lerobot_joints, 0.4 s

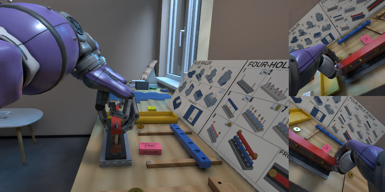R joints 91 47 -64 136 38 -99 75, 459 -114 95, 0 0 -100, 100 -1 0, 18, tips 15 31 124, 23 64 125, 6 65 125, -10 40 60. L joints 102 49 -76 135 42 -92 79, 462 111 96, 0 0 -100, -100 2 0, 18, tips 15 -30 124, 23 -64 125, 6 -64 125, -10 -41 60. Torso joints 325. Base. Camera 448 -521 247, 18 97 -19, 98 -18 4
{"right_j1.pos": 91.5, "right_j2.pos": 46.5, "right_j3.pos": -64.4, "right_j4.pos": 135.9, "right_j5.pos": 38.4, "right_j6.pos": -98.6, "right_j7.pos": 75.0, "right_grip.pos": 19, "right_thumb_x.pos": 15.0, "right_thumb_y.pos": 31.2, "right_thumb_z.pos": 123.9, "right_index_x.pos": 23.5, "right_index_y.pos": 64.4, "right_index_z.pos": 124.9, "right_middle_x.pos": 5.9, "right_middle_y.pos": 64.5, "right_middle_z.pos": 124.9, "right_ring_x.pos": -9.8, "right_ring_y.pos": 40.2, "right_ring_z.pos": 60.5, "left_j1.pos": 102.2, "left_j2.pos": 48.6, "left_j3.pos": -75.9, "left_j4.pos": 134.9, "left_j5.pos": 42.0, "left_j6.pos": -92.5, "left_j7.pos": 79.2, "left_grip.pos": 19, "left_thumb_x.pos": 15.2, "left_thumb_y.pos": -30.3, "left_thumb_z.pos": 123.7, "left_index_x.pos": 23.3, "left_index_y.pos": -63.7, "left_index_z.pos": 125.3, "left_middle_x.pos": 5.9, "left_middle_y.pos": -63.7, "left_middle_z.pos": 124.9, "left_ring_x.pos": -10.0, "left_ring_y.pos": -40.6, "left_ring_z.pos": 60.5, "t1.pos": 325.2, "forward.pos": 0.0, "left.pos": 0.0, "turn_left.pos": 0.0}

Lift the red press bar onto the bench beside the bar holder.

{"right_j1.pos": 94.3, "right_j2.pos": 45.8, "right_j3.pos": -61.6, "right_j4.pos": 136.4, "right_j5.pos": 42.8, "right_j6.pos": -101.8, "right_j7.pos": 74.6, "right_grip.pos": 3, "right_thumb_x.pos": 18.2, "right_thumb_y.pos": 57.0, "right_thumb_z.pos": 113.9, "right_index_x.pos": 21.7, "right_index_y.pos": 50.9, "right_index_z.pos": 120.2, "right_middle_x.pos": 5.4, "right_middle_y.pos": 51.1, "right_middle_z.pos": 119.1, "right_ring_x.pos": -9.8, "right_ring_y.pos": 41.3, "right_ring_z.pos": 56.5, "left_j1.pos": 104.8, "left_j2.pos": 48.2, "left_j3.pos": -73.1, "left_j4.pos": 135.4, "left_j5.pos": 46.4, "left_j6.pos": -95.0, "left_j7.pos": 78.6, "left_grip.pos": 4, "left_thumb_x.pos": 18.2, "left_thumb_y.pos": -55.3, "left_thumb_z.pos": 114.7, "left_index_x.pos": 21.5, "left_index_y.pos": -50.1, "left_index_z.pos": 121.0, "left_middle_x.pos": 5.4, "left_middle_y.pos": -51.2, "left_middle_z.pos": 119.7, "left_ring_x.pos": -10.0, "left_ring_y.pos": -41.6, "left_ring_z.pos": 57.5, "t1.pos": 325.3, "forward.pos": -0.1, "left.pos": 0.0, "turn_left.pos": 0.0}
